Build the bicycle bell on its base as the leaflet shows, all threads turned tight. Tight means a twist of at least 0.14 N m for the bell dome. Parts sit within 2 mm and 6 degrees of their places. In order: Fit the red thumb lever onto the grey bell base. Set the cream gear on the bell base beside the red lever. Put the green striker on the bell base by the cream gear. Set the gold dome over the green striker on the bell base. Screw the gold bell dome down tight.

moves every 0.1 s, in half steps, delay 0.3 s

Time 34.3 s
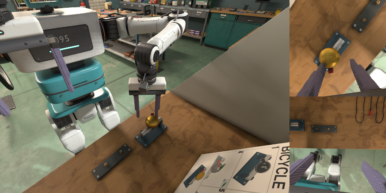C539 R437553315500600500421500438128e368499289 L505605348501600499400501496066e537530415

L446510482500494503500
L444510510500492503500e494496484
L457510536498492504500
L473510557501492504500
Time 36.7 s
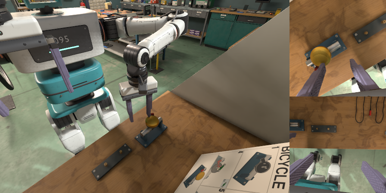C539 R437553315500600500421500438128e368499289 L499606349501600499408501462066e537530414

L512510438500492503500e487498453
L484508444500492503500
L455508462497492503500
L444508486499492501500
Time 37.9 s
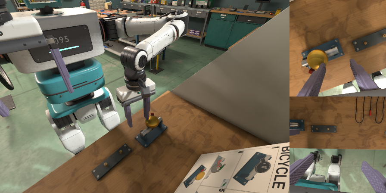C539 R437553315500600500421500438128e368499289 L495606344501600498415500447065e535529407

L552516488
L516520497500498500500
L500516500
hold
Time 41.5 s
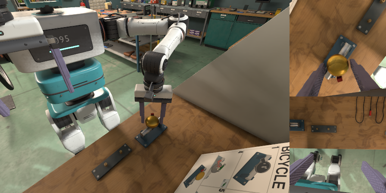C539 R437553315500600500421500438128e368499289 L509610346500600500400500507066e538532415

L475420526
L463424536
L463436536
L469452531
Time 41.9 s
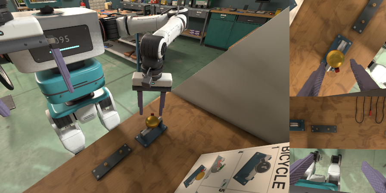C539 R437553315500600500421500438128e368499289 L507597349500600499400500506066e537527417

L478470520
L487482512
hold
L499498501500500500500
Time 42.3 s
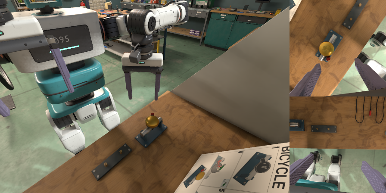C539 R437553315500600500421500438128e368499289 L499583356500600499400500507090e537520421

hold
hold
hold
hold
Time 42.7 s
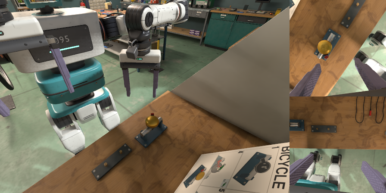C539 R437553315500600500421500438128e368499289 L498582357500600500400500507090e537520421

hold
hold
hold
hold
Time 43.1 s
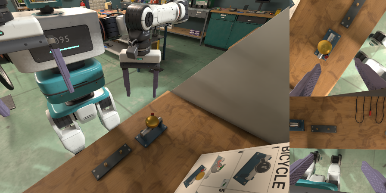C539 R437553315500600500421500438128e368499289 L498582357500600500400500507090e537520421

hold
hold
hold
hold
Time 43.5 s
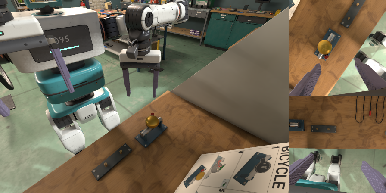C539 R437553315500600500421500438128e368499289 L498582357500600500400500507090e537520421

done
